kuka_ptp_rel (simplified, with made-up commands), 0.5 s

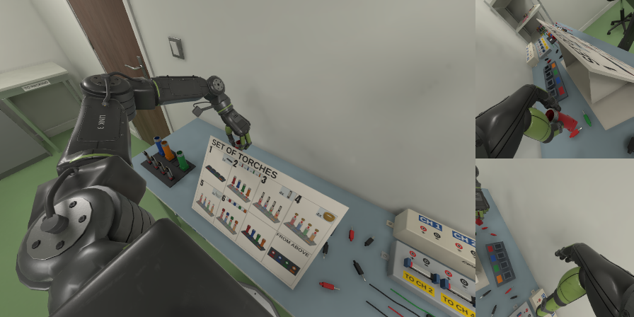R joints 112 32 -59 83 -91 101 -156, 490 -129 531, -1 -1 -100, 86 50 -1, 96, tips 15 -12 123, 21 106 124, 4 106 125, -13 107 122, -28 104 102. L joints 99 64 -113 77 137 -69 -89, 474 356 164, 2 -1 -100, -5 100 -2, 19, tips 16 -32 124, 24 -63 125, 6 -69 125, -10 -43 56, -22 -42 51. Torso joints 474. Base. Head 38 47. Camera 87 51 622, 54 42 -73, 62 -79 0

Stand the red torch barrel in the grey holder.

R: PTP_REL {A1 0.18, A2 -0.13, A3 0.02, A4 -0.06, A5 0.04, A6 0.13, A7 0.09}
L: PTP_REL {A1 -5.08, A2 -24.01, A3 2.67, A4 -14.35, A5 3.91, A6 -9.40, A7 -14.15}
L: GRIP(4.3)
L: SET_thumb({thumb_x 0.0, thumb_y 1.1, thumb_z 1.0})
L: SET_index({index_x 0.4, index_y -0.3, index_z 0.9})
SET_torso({t1 -0.9})
